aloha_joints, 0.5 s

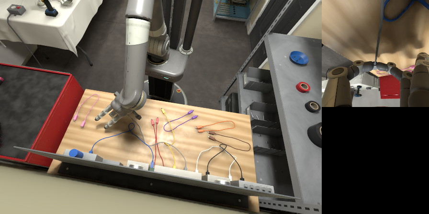R joints 6 14 12 123 -53 71 31, 447 -89 894, -15 -46 -88, 92 -39 5, 6, tips 0 -17 157, 30 116 164, 0 13 159, -30 121 160. Torso joints 644. Base. Camera 760 216 1666, -45 -11 -89, -30 95 3
[0.097, 0.248, 0.202, 2.143, -0.932, 1.246, 0.542, 0.04, 0.000, -0.017, 0.157, 0.030, 0.116, 0.164, 0.000, 0.013, 0.159, -0.030, 0.121, 0.160, 0.644, 0.000, 0.000, 0.000]

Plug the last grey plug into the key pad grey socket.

[0.068, 0.156, 0.255, 1.969, -0.876, 1.440, 0.183, 0.00, 0.000, 0.003, 0.143, 0.030, 0.123, 0.159, 0.000, -0.018, 0.135, -0.030, 0.127, 0.154, 0.644, 0.000, 0.000, 0.000]
